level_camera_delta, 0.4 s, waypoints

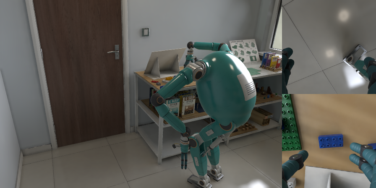R 480 611 2160, 1 100 0, -74 1 -67, 77, tips 0 -48 146, 12 46 147, -12 46 146. L 302 1045 1306, 1 100 1, 11 -1 99, 126, tips 0 75 145, 12 -74 147, -12 -74 147. Base. Camera 1480, 0 38 93, 100 0 0

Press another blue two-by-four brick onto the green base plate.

R497516499500495500501t500499499i500500500m500500500 L500500500 B500500500
